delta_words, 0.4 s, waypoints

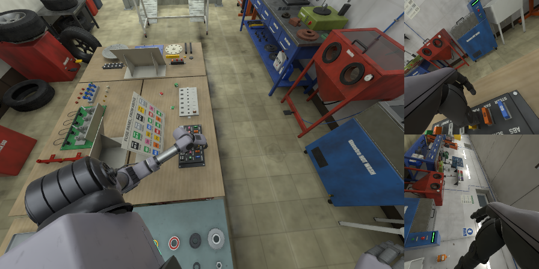R 507 492 -138, 95 30 -3, 19 -52 84, 96, tips 15 -12 123, 26 105 124, 5 106 125, -16 106 122, -40 102 103. L -9 831 361, -1 100 0, -96 -1 -27, 23, tips 15 -19 125, 23 -71 126, 5 -43 74, -11 -41 66, -27 -38 59. Base. Camera 1763, 0 87 49, 100 0 0

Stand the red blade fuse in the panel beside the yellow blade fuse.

R right 0t500500500r500500500 L up 20 tipaway 0 close 3t500497500i500499500m500500500r500500499l500500500 B500500500
